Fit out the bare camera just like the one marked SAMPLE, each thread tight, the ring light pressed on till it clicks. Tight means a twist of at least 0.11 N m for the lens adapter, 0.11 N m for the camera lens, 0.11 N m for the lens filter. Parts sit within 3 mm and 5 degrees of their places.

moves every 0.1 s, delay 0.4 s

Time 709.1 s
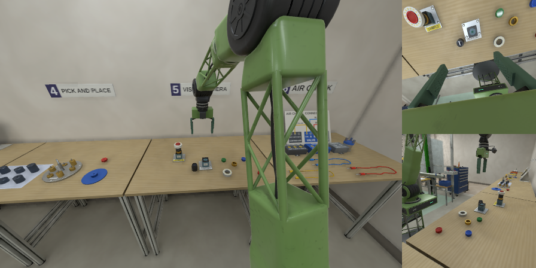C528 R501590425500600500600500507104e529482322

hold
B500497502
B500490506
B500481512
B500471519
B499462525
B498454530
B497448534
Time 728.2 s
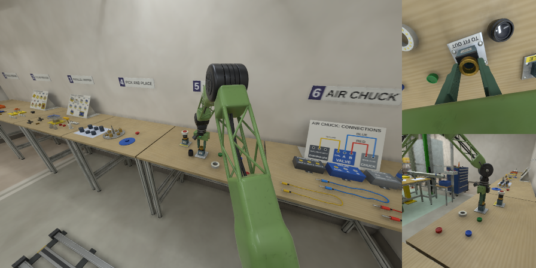C527 R500648468500600500412500547037e520516377

R500499500500540500500
R500499500500540500500
R500499500500539500500
R500499500500539500500
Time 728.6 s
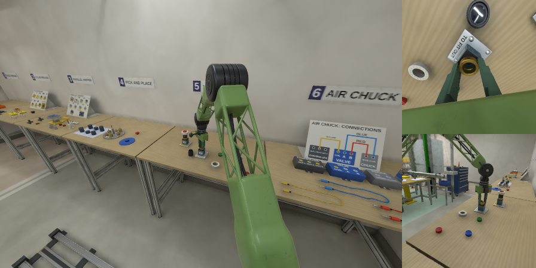C527 R500648468500600500462500592037e520516377

R500499499500540500500
R500499499500540500500
R500499499500540500500
R500499499500540500500
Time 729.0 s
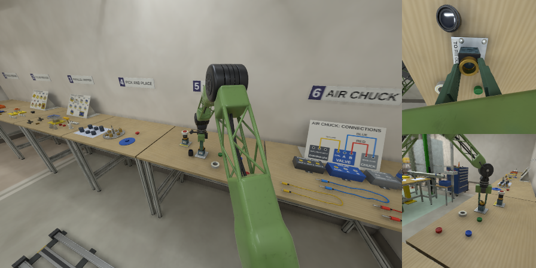C527 R500648468500600500520500598037e520516377

R500499499500540500500
R500499499500540500500
R500499499500540500500
R500499499500540500500
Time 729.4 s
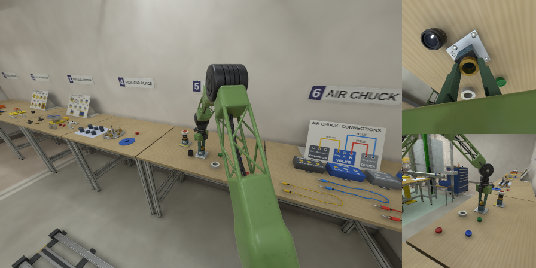C527 R500648468500600500572500569037e520516377

R500499499500540500500
R500499499500540500500
R500499499500540500500
R500499499500540500500
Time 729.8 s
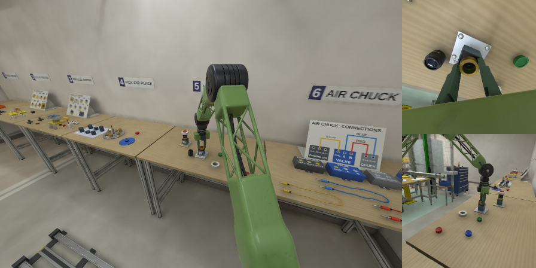C527 R500648468500600500599500515037e520516377

R499499499500540500500
R499499499500540500500
R499499499500539500500
R500499499500539500500
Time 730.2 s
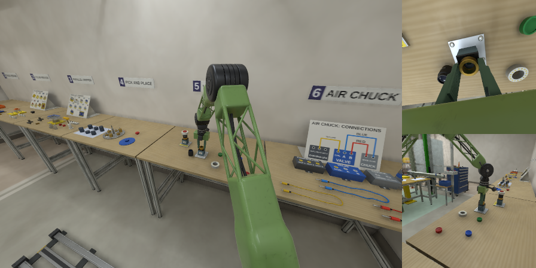C527 R500648468500600500590500456037e520516377

R499499499500540500500
R499499499500540500500
R499499499500540500500
R499499499500540500500
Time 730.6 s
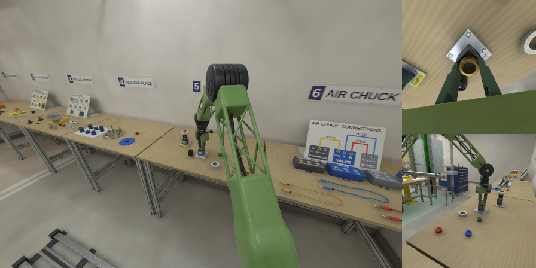C527 R500648468500600500556500417037e520516377

R499499499500540500500
R499499500500540500500
R499499500500540500500
R499499500500540500500
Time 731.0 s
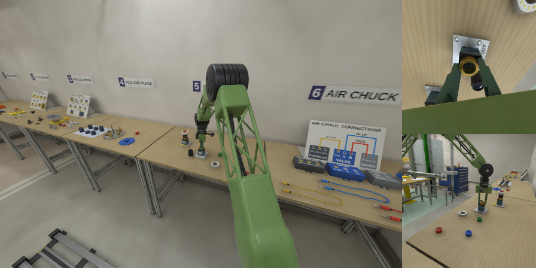C527 R500648468500600500491500400037e520516377

R499499500500540500500
R499499500500539500510
R499499500500526500509
R500500500500510500500
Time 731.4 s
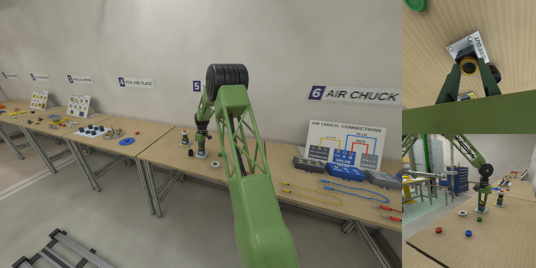C527 R500648468500600500442500419037e520516377

hold
hold
hold
R500500500500483500500
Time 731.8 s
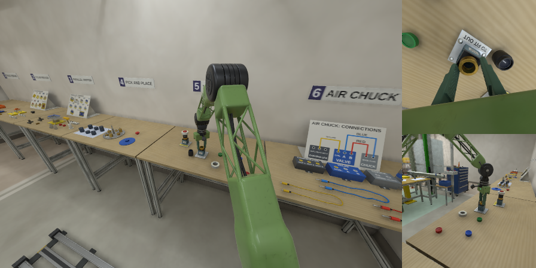C527 R499647468500600500408500460046e520516377

R500500500500466500500
R500500500500460500500
R500500500500460500500
R500500500500460500500
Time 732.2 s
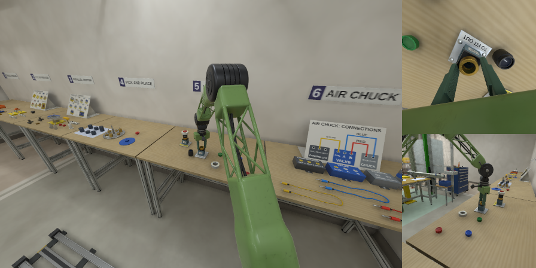C527 R500648468500600500410500457046e520516377

R500500500500460500500
R500500500500460500500
R500500500500460500500
R500500500500460500500
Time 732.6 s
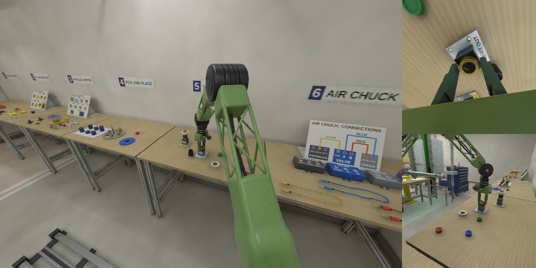C527 R500648468500600500456500410046e520516377

R500500500500461500500
R500500500500461500500
R500500500500460500500
R500500500500460500500
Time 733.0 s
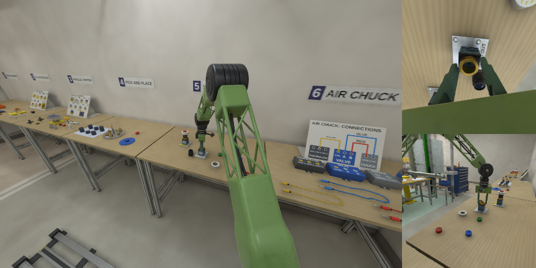C527 R500648468500600500508500400046e520516377

R500500500500460500500
R500500500500460500500
R500500500500460500500
R500500500500460499500
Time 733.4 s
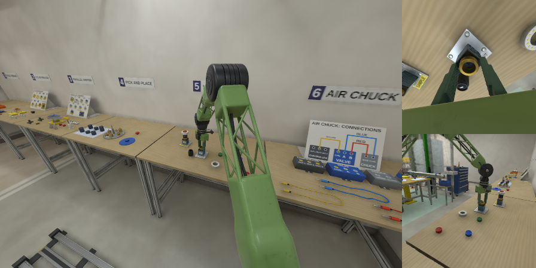C527 R500648468500600500563500422046e520516377

R500500500500460499500
R499500500500460500500
R500500500500460500500
R500500500500460500500
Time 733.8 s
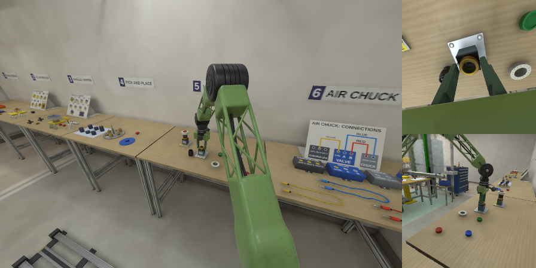C527 R500648468500600500596500472046e521516377

R500500500500460500500
R500500500500460500500
R500500500500461500500
R500500500500461500500
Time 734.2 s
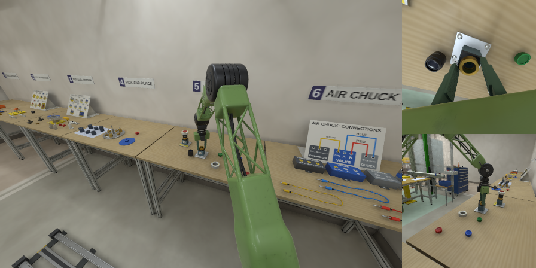C527 R500648468500600500595500532046e520516377

R500500500500460500500
R500500500500460500500
R500500500500460500500
R500500500500460500500
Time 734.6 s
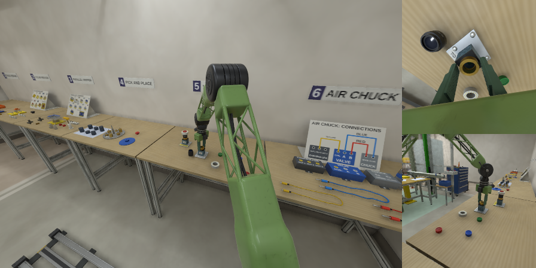C527 R500648468500600500554500584046e520516377

R500500500500460500500
R500500500500460500500
R500500500500460500500
R500500500500460500500
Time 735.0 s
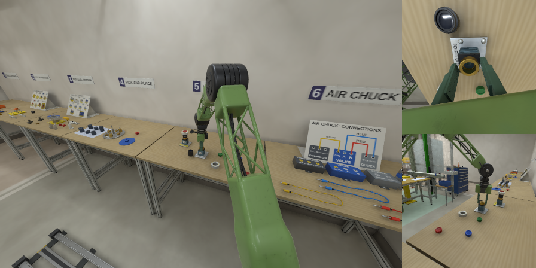C527 R500648468500600500496500600046e520516377

R500500500500460500500
R500500500500460500500
R500500500500460500500
R500500500500460500500
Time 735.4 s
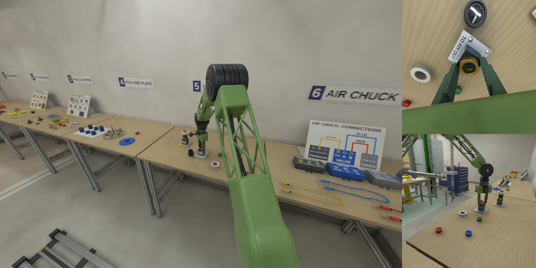C527 R500648468500600500440500580046e520516377

R500500500500460500500
R500500500501466500482
R500500500500494500500
R500499499500524500500
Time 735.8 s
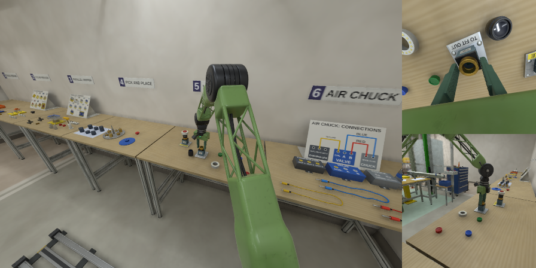C527 R500648468500600500405500531046e520516377

R500500500500538500500
R500500500500540500500
R500500500500541500500
R500500500500541500500
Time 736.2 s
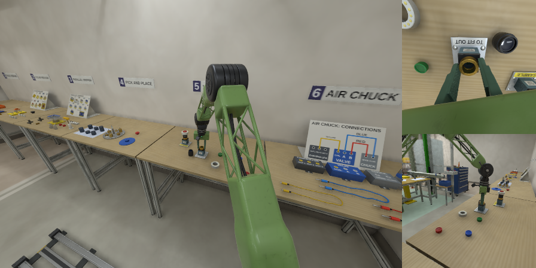C527 R500648468500600500401500513037e520516377

R500500500500540500500
R500500500500540500500
R500500500500540500500
R500500500500540500500
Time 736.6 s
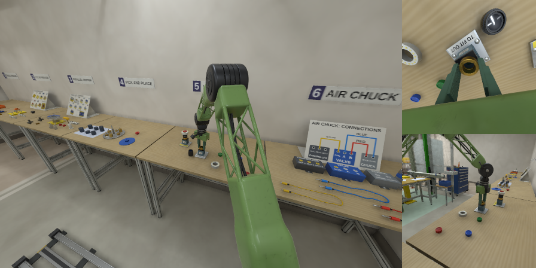C527 R500648468500600500432500573037e520516377

R500500500500540500500
R500500500500539500500
R500500499500539500500
R500500499500540500500
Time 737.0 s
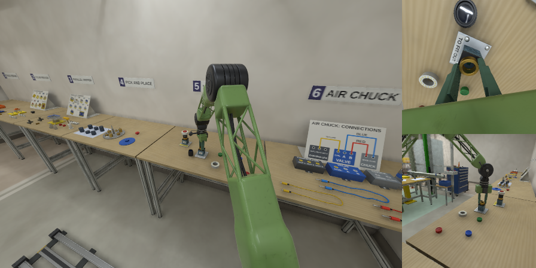C527 R500648468500600500485500599037e520516377

R500500499500540500500
R500500499500540500500
R500500499500540500500
R500500499500540500500
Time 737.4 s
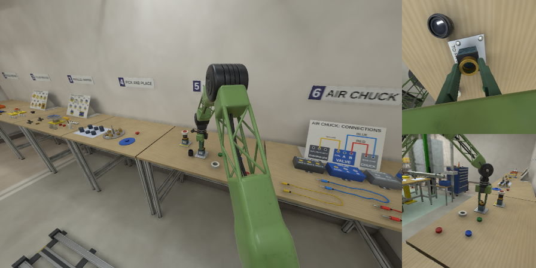C527 R500648468500600500544500590037e520516377

R500500499500540500500
R500500499500540500500
R500500499500540500500
R500500499500540500500
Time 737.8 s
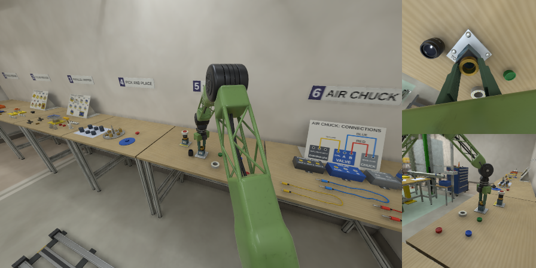C527 R500648468500600500587500549037e520516377

R500500499500540500500
R500500499500540500500
R499500499500540500500
R499500499500540500500
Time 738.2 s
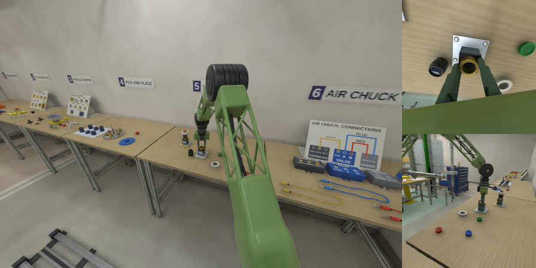C527 R500648468500600500600500491037e520516377

R499500499500539500500
R499500499500539500500
R499500499500540500500
R499500499500540500500
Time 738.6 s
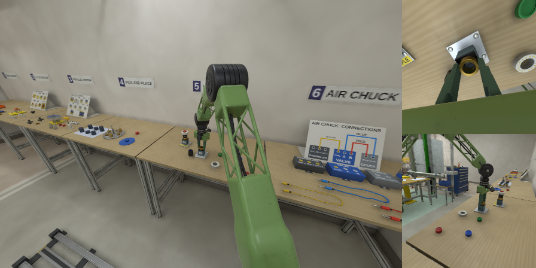C527 R500648468500600500576500435037e520516377

R499500499500540500500
R499500499500540500500
R499500499500540500500
R499500500500540500500
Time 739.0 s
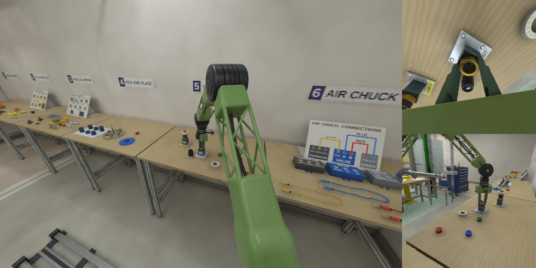C527 R500648468500600500527500404037e520516377

R499500500500540500500
R499500500500540500500
R499500500500540500500
R499500500500540500500
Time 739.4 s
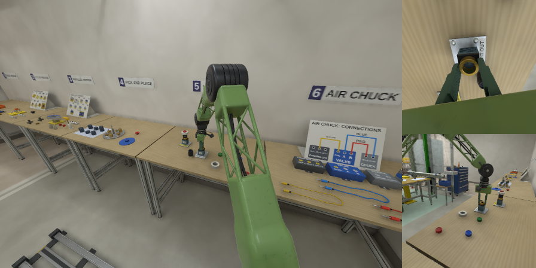C527 R500648468500600500467500406037e520516377

R499500500500537500510
R499500500500523500509
hold
hold
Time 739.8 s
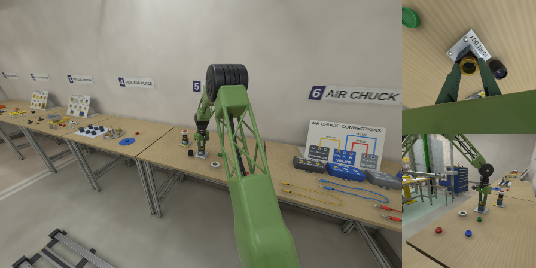C527 R500648468500600500424500436037e520516377

hold
hold
R500500500500483500500
R500500500500467500500
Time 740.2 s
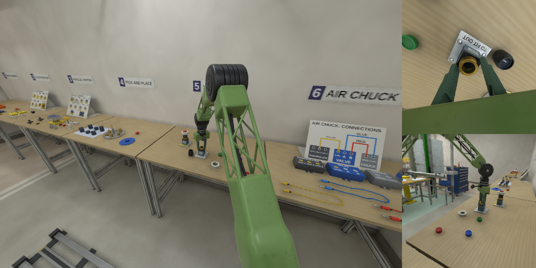C527 R500648468500600500409500459046e520516377

R500500500500461500500
R500500500500460500500
R500500500500460500500
R500500500500460500500
R500500500500460500500
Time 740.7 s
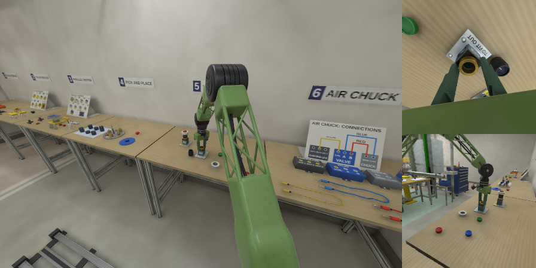C527 R500648468500600500431500427046e520516377

R500500500500460500500
R500500500500460500500
R500500500500460500500
R500500500500460500500
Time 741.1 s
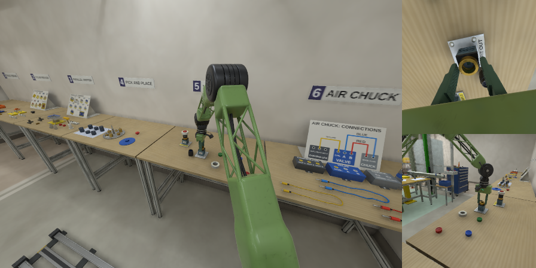C527 R500648468500600500485500401046e520516377

R500500500500461500500
R500500500500461500500
R500500500500460500500
R500500500500460500500
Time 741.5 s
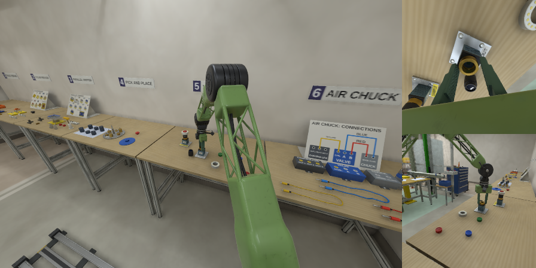C527 R500648468500600500545500410046e520516377

R500500500500460500500
R500500500500460500500
R500500500500460500500
R500500500500460500500
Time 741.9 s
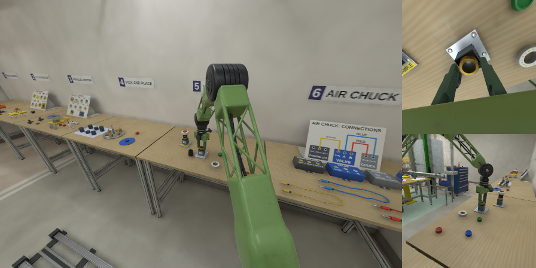C527 R500648468500600500587500451046e520516377

R500500500500461500500
R500500500500461500500
R500500500500460500500
R500500500500460500500
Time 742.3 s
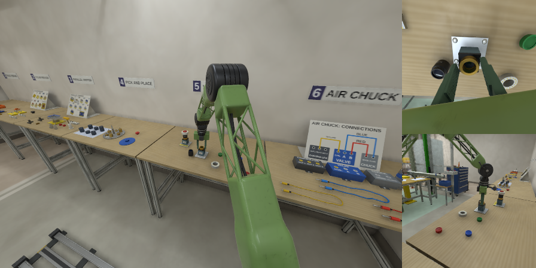C527 R500648468500600500600500502046e520516377

R500500500500460499500
R500500500500460499500
R500500500500460500500
R500500500500460500500
